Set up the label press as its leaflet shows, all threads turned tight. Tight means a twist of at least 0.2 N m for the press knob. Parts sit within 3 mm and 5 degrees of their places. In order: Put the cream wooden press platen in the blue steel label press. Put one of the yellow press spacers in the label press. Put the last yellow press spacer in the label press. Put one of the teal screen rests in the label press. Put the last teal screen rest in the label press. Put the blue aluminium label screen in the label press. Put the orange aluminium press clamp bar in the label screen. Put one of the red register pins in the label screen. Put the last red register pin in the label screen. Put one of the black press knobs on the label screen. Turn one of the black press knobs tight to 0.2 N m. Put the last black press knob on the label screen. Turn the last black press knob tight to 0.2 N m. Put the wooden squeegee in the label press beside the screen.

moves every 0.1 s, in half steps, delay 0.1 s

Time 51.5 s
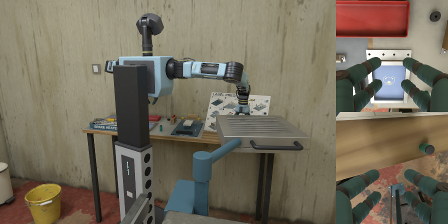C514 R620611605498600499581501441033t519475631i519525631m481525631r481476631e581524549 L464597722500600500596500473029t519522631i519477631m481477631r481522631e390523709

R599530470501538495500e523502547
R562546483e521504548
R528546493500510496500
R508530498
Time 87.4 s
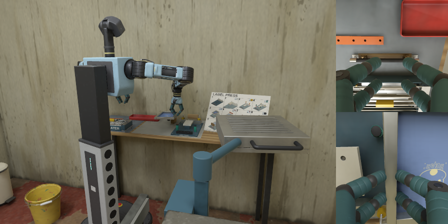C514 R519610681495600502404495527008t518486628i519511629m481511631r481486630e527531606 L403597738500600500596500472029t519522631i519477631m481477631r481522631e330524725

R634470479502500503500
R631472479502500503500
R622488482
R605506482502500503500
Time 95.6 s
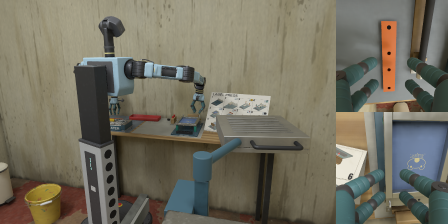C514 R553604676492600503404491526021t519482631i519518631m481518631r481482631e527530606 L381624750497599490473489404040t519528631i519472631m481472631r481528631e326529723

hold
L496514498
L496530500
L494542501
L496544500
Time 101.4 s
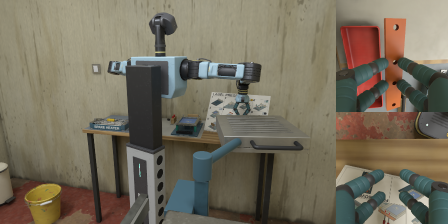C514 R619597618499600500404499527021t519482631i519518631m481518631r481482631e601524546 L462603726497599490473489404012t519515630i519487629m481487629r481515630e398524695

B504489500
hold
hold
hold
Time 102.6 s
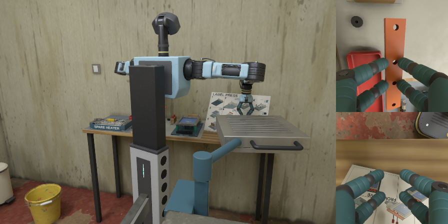C514 R622597617500600500404500527021t519482631i519518631m481518631r481482631e607524544 L479603722497599490473489404012t519515630i519487629m481487629r481515630e411525698

L631496462
L629496463e610508537
L628496461e613504531
L629496463
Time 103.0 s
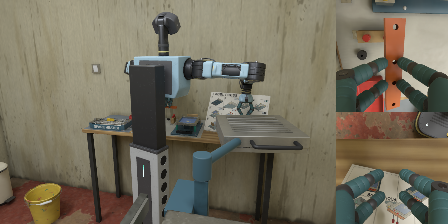C514 R622597617500600500404500527021t519482631i519518631m481518631r481482631e607524544 L501603716496599490473489404012t519515630i519487629m481487629r481515630e428527706

L629498463
L629496463i500535478m500535478r500457462
L629496463
L628498464
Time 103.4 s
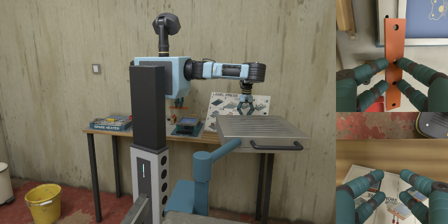C514 R622597617500600500404500527021t519482631i519518631m481518631r481482631e607524544 L523603711496599489473489404012t519515630i519487629m481487629r481515630e448529709

L617512466
L601530471
L565546480
L532552491
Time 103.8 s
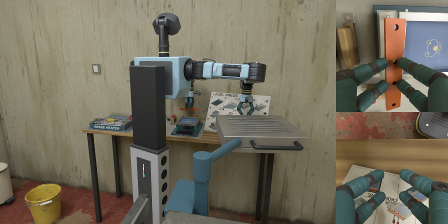C514 R623597617500600500404500527021t519482631i519518631m481518631r481482631e607524544 L542605705496599489473489404012t519515630i519487629m481487629r481515630e467531706

L508540498
Lt500469479i500534479m500534479
L496508500502500499500
hold
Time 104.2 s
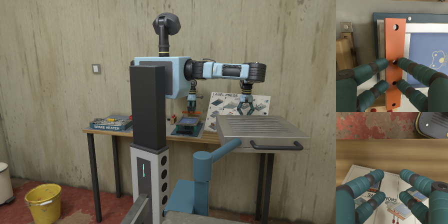C514 R622597617500600500404500527021t519482631i519518631m481518631r481482631e607524544 L545611705497599490473489404012t519515630i519487629m481487629r481515630e473535704

Li500535479m500535479r500456461
hold
hold
hold
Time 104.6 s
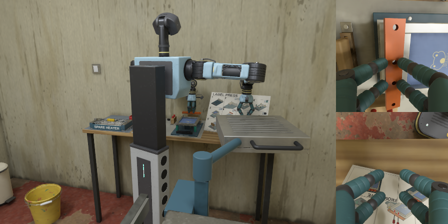C514 R623597617500600500404500527021t519482631i519518631m481518631r481482631e607524544 L545612705497599490473490404012t519515630i519487629m481487629r481514630e473535704

L494498501
L492498502
hold
hold
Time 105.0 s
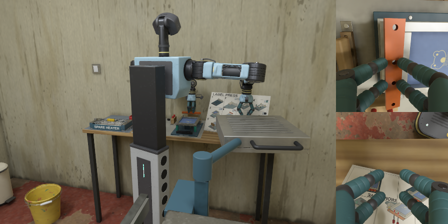C514 R622597617500600500404500527021t519482631i519518631m481518631r481482631e607524544 L544612705497599490473490404012t519515630i519486629m481486629r481514630e472535704

hold
L497504502500500496500
L495508503499500494500
L495512503499500494500
L496514500500500496500
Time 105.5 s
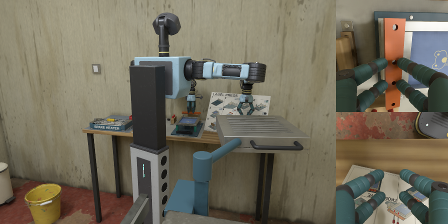C514 R623597617500600500404500527021t519482631i519518631m481518631r481482631e607524544 L544613705499599490473490404012t519515630i519486629m481486629r481514630e471536704

L497512499t500470480i500535479m500535479r500457462
L497510499
L497508499
L497508499
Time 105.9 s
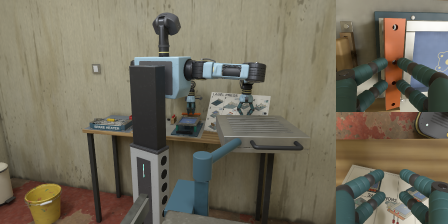C514 R622597617500600500404500527021t519482631i519518631m481518631r481482631e607524544 L544615706500599490472490404012t519515630i519486629m481486629r481514630e471537704

hold
hold
hold
hold
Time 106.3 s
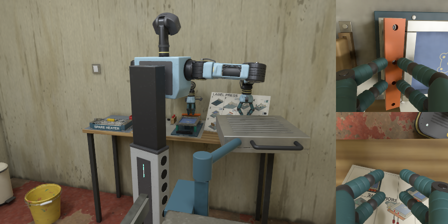C514 R622597617500600500404500527021t519482631i519518631m481518631r481482631e607524544 L544616706500599490472490404012t519515630i519486629m481486629r481514630e471537704

L497492499
L497486499
L497482499
L496482498
L496486498
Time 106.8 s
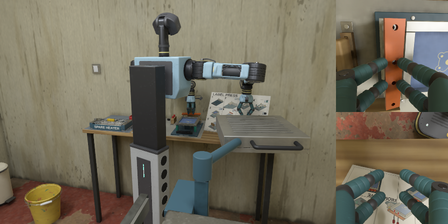C514 R622597617500600500404500527021t519482631i519518631m481518631r481482631e607524544 L544614706500599490472490404012t519515630i519486629m481486629r481514630e471537704

Li500534480r500457461
hold
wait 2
L497502502501500502500
L498504504504500502500
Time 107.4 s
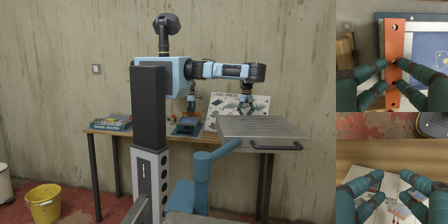C514 R622597617500600500404500527021t519482631i519518631m481518631r481482631e607524544 L544613705500599490472490404012t519515630i519486630m481486630r481514630e470536704

L499508503
L498508501
L497508499
L497506499i500535480r500457460
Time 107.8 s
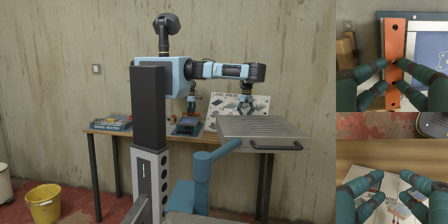C514 R623597617500600500404500527021t519482631i519518631m481518631r481482631e607524544 L544614706499600491473491404012t519514630i519486630m481486630r481514630e471536704

L497506499
L497506499
L497506499
hold
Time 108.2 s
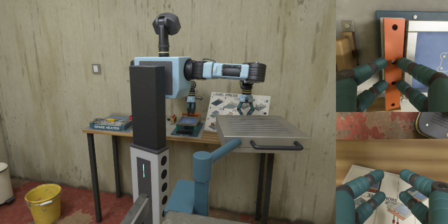C514 R622597617500600500404500527021t519482631i519518631m481518631r481482631e607524544 L544615706499600491473491404013t519514629i519486630m481486630r481514630e472537704

hold
hold
L496498500i500536478
L496490500
L497486499
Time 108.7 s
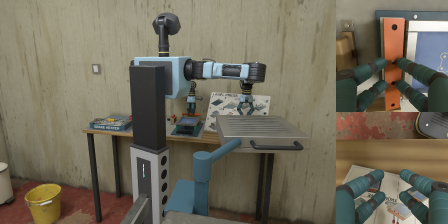C514 R622597617500600500404500527021t519482631i519518631m481518631r481482631e607524544 L544615706498600492473491404013t519514629i519485630m481485630r481514630e472537703

L497482499
hold
L496490498
hold
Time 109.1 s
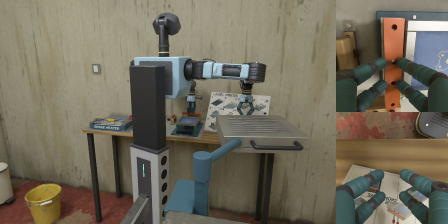C514 R622597617500600500404500527021t519482631i519518631m481518631r481482631e607524544 L544613706499600491473491404013t519514629i519485630m481485630r481514630e471536704

hold
hold
L501502497497500499500
L502506496
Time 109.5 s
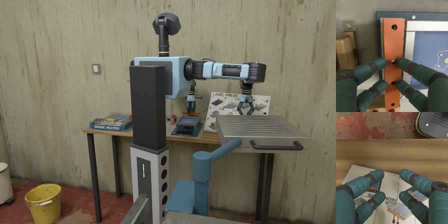C514 R623597617500600500404500527021t519482631i519518631m481518631r481482631e607524544 L544613706499600491472491404013t519514629i519485630m481485630r481514630e471536704

L502508496
L501508497
L497508499
L497508499
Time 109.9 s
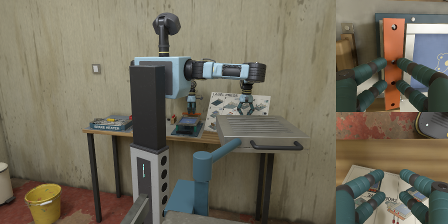C514 R623597617500600500404500527021t519482631i519518631m481518631r481482631e607524544 L545614705499600490472490404013t519514629i519485630m481485630r481514630e472537704

L496508500
L497506499
hold
hold
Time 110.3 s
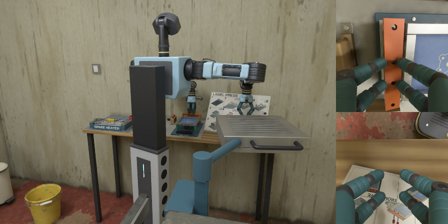C514 R622597617500600500404500527021t519482631i519518631m481518631r481482631e607524544 L545615705499600490473490404013t519514629i519485630m481485630r481514630e473537703

L496504500
hold
Li500537478m500537478r500458460
hold
L496500500
L496494500
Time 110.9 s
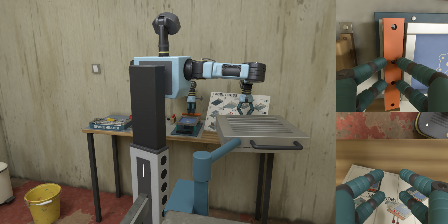C514 R623597617500600500404500527021t519482631i519518631m481518631r481482631e607524544 L545615705498600490473490404013t519514629i519485630m481485630r481514630e473537703

L497488499
L497482499
L496482498
hold
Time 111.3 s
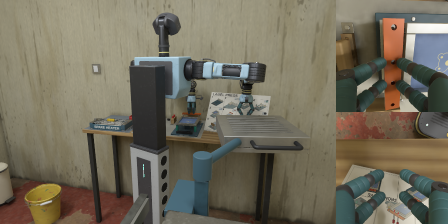C514 R622597617500600500404500527021t519482631i519518631m481518631r481482631e607524544 L545614706499600490472490404013t519514629i519485631m481485630r481513630e472537704

L497494499
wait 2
Lt500472481r500458461
hold
L495502499498498501500
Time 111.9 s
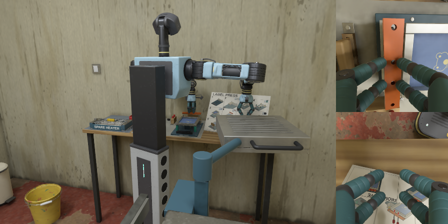C514 R623597617500600500404500527021t519482631i519518631m481518631r481482631e607524544 L545613706499600490472490404013t519514629i519485631m481485630r481513630e472536704

L494506497i500538476m500538476r500458460
L494508497
L494508497497500499500
L495508499
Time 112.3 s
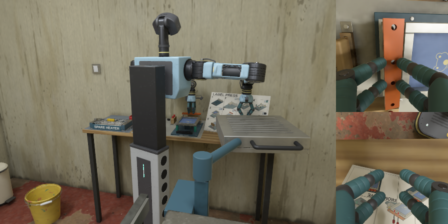C514 R622597617500600500404500527021t519482631i519518631m481518631r481482631e607524544 L545614705499599489473489404013t519514629i519485631m481485630r481513630e472536704

L497508499
L497508499
L497506499
hold
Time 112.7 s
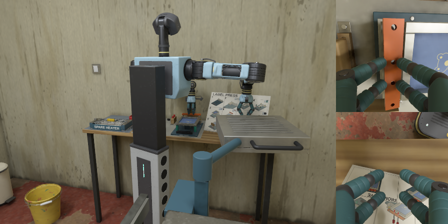C514 R622597617500600500404500527021t519482631i519518631m481518631r481482631e607524544 L544615705499599488473488404013t519514629i519485630m481485630r481513629e472537703

L497504499
hold
hold
L496496500
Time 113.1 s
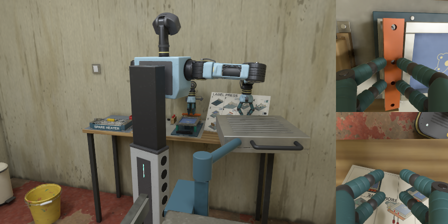C514 R622597617500600500404500527021t519482631i519518631m481518631r481482631e607524544 L544615705498599489473488404013t519514629i519485630m481485630r481513629e472537703

L496490500
L497484499t500471481i500539475m500539475r500458459
L497482499
L497486499
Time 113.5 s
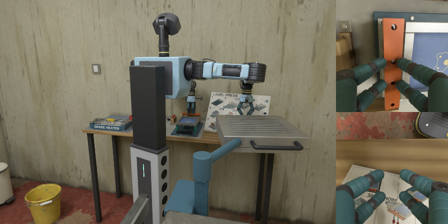C514 R623597617500600500404500527021t519482631i519518631m481518631r481482631e607524544 L544614705499599488473489404013t519514629i519485631m481485630r481513629e472537704

hold
L497496499
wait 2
L498502501
L497506502
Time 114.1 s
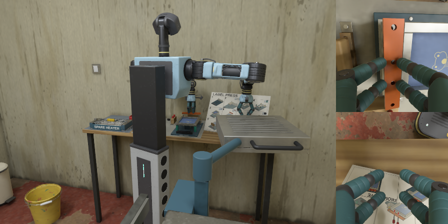C514 R623597617500600500404500527021t519482631i519518631m481518631r481482631e607524544 L544613705499599488473488404013t519514629i519485631m481485630r481513629e471536704

L497508502502502499500
L498508501
L497506499
L497506499
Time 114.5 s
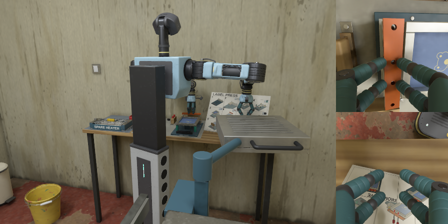C514 R622597617500600500404500527021t519482631i519518631m481518631r481482631e607524544 L545614706499599489472489405013t519514629i519485631m481485630r481513629e472537704

L497506499
L497508499
hold
hold
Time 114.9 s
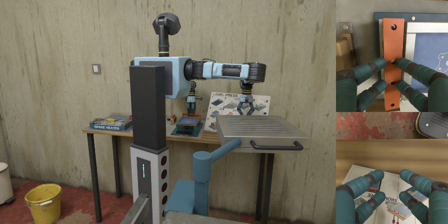C514 R622597617500600500404500527021t519482631i519518631m481518631r481482631e607524544 L545615706499599489472489405013t519514629i519485631m481485630r481513629e472537703

hold
L496496500
L496490500
L496484500
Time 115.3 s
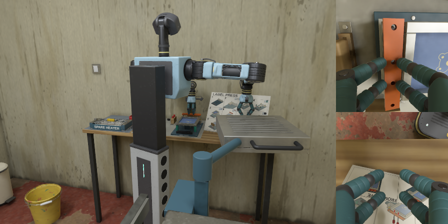C514 R622597617500600500404500527021t519482631i519518631m481518631r481482631e607524544 L545615706498599489472489405013t519514629i519485631m481485630r481513629e473537703

L497482499
L497486499i500540474m500540474
hold
hold
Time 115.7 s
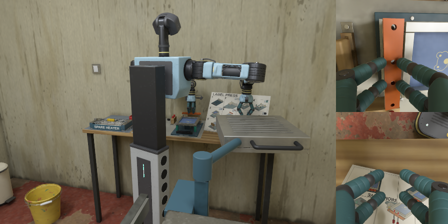C514 R622597617500600500404500527021t519482631i519518631m481518631r481482631e607524544 L545613706499599489472489405013t519514629i519485631m481485630r481513629e471536704

hold
L495502499493498504500
L492508498488498507500
L492512498
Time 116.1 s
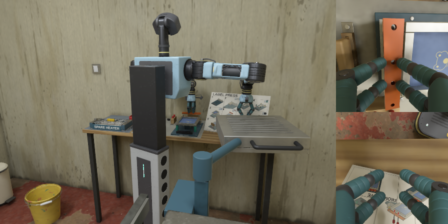C514 R623597617500600500404500527021t519482631i519518631m481518631r481482631e607524544 L545613706499599488473488405013t519514629i519485631m481485630r481514629e472536704

L495512499
L497510499
L496508498
L497508499
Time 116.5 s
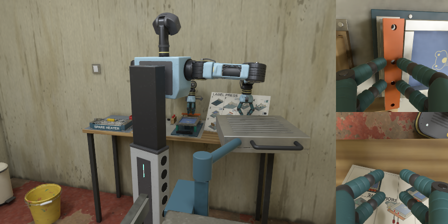C514 R623597617500600500404500527021t519482631i519518631m481518631r481482631e607524544 L544615705496599484474483405013t519514629i519485631m481485630r481514629e473538703

L497508499
hold
hold
hold
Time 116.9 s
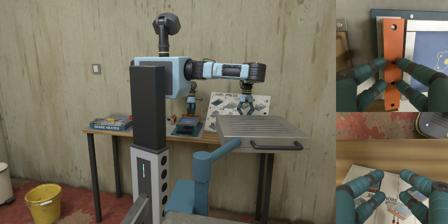C514 R622597617500600500404500527021t519482631i519518631m481518631r481482631e607524544 L544617706496599484473483405013t519514629i519485631m481485630r481513629e474539702

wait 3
L496498498
hold
hold
L496510498
L498520497
L498522497
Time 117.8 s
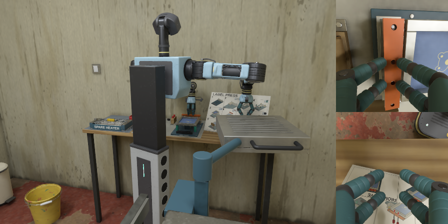C514 R622597617500600500404500527021t519482631i519518631m481518631r481482631e607524544 L544617706496599484473483405013t519514629i519485631m481485630r481513629e474539702

L498518497
L496510498
hold
Li500540473m500540473r500457460
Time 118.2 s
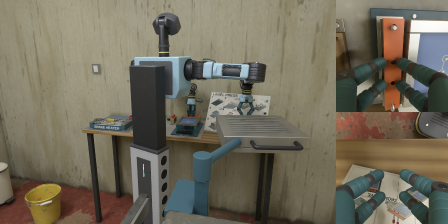C514 R622597617500600500404500527021t519482631i519518631m481518631r481482631e607524544 L544620705496599484473483405013t519514629i519485631m481485630r481513629e474540702

L496504498498500501500
hold
hold
hold
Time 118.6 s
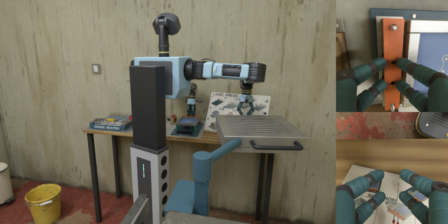C514 R622597617500600500404500527021t519482631i519518631m481518631r481482631e607524544 L544620706496598483473483405013t519514629i519485630m481485630r481513629e475541701

Lt500484492i500523489m500523489r500474484
Lt500501500i500501500m500501500r500501500
Lt500502500i500498500m500498500r500502500
L495500496t500504500i500496500m500496500r500504500
L495476496t500505501i500496500m500496500r500505501
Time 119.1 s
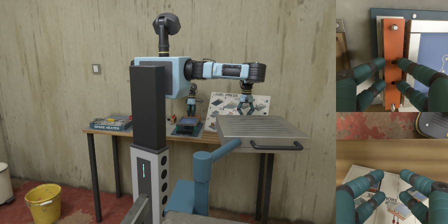C514 R622597617500600500404500527021t519482631i519518631m481518631r481482631e607524544 L544620706496598483474482405015t519515629i519483631m481483631r481514629e475541701

L492452498502496499500r500505501
L469428502504478502500t500502500e461456525
L438422509510456508500t500502501i500497500m500498500r500503501
L406436514513432513500t500503501m500498500r500504501
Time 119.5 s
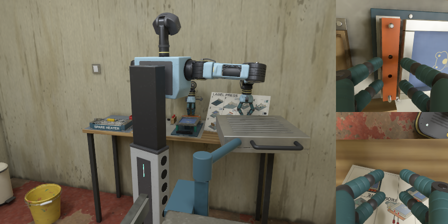C514 R623597617500600500404500527021t519482631i519518631m481518631r481482631e607524544 L543614705496599484477483404024t519519630i519479631m481479631r481519630e472537703

L381458519514414520500t500503501m500498500
L368472520512402523500t500503501r500503501
L363482520509400527500m500499500
L370494519506404526500
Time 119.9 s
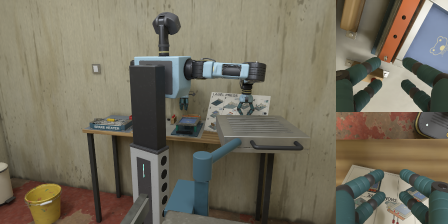C514 R622597617500600500404500527021t519482631i519518631m481518631r481482631e607524544 L526606708493599489521491403029t519522631i519477631m481477631r481522631e456530708

L383512518504414526500
L417532512501438518500
L453546507
L480538502
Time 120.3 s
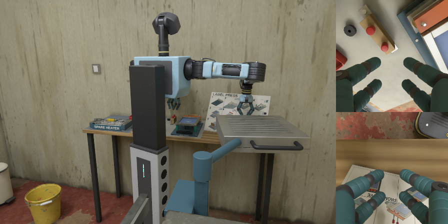C514 R622597617500600500404500527021t519482631i519518631m481518631r481482631e607524544 L507606711486598487565499424031t519523631i519477631m481477631r481523631e442529709

hold
L497508499
hold
L497500499500500500500
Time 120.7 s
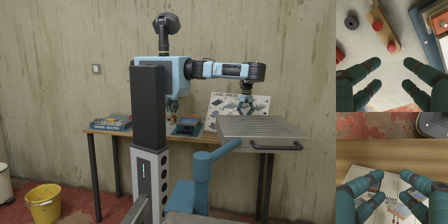C514 R622597617500600500404500527021t519482631i519518631m481518631r481482631e607524544 L505611712485598486569500428031t519523631i519477631m481477631r481523631e441531708

hold
hold
L497516499t500499500i500501500m500501500r500499500
L497532499
L497542499
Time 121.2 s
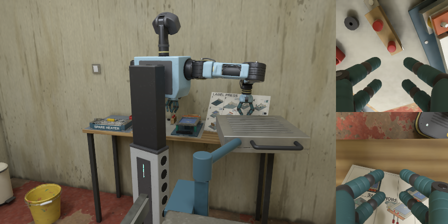C514 R622597617500600500404500527021t519482631i519518631m481518631r481482631e607524544 L505612712485598486569500428030t519523631i519477631m481477631r481523631e442531708

L497544499
L497544499
L496540500
L497528499
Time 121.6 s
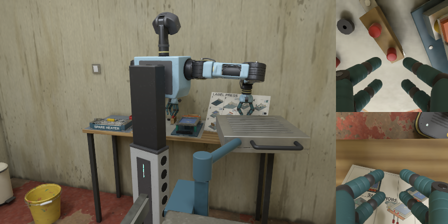C514 R622597617500600500404500527021t519482631i519518631m481518631r481482631e607524544 L505619712485598485570500428029t519522631i519478631m481478631r481522631e443534708

hold
hold
hold
hold
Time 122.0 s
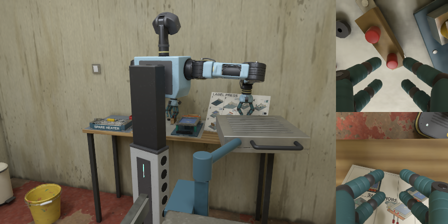C514 R622597617500600500404500527021t519482631i519518631m481518631r481482631e607524544 L505623712485598486569500428029t519522631i519478631m481478631r481522631e444536708

Lt500495500i500505500m500505500r500495500
hold
Lt500495500i500505500m500505500r500495500
Lt500495500i500505500m500505500r500495500
Lt500495500i500505500m500505500r500495500
